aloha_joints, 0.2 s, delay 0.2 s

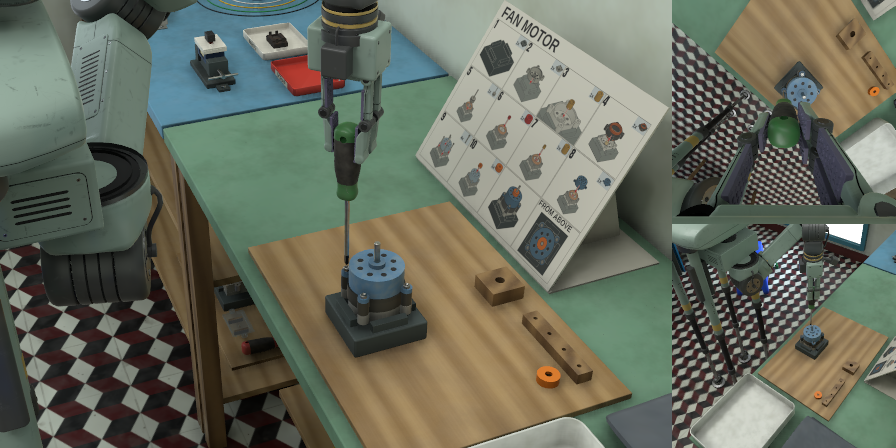R joints -75 116 52 115 49 108 -100, 544 33 282, 0 0 -100, 69 -72 0, 31. Torso joints 601. Base. Camera 122 -944 864, 32 77 -55, 92 -38 0
[-1.304, 2.018, 0.916, 2.015, 0.853, 1.887, -1.750, 0.26, 0.601, 0.000, 0.000, 0.000]

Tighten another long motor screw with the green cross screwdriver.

[-1.261, 1.953, 0.902, 2.033, 0.890, 1.927, -1.878, 0.18, 0.601, 0.000, 0.000, 0.000]
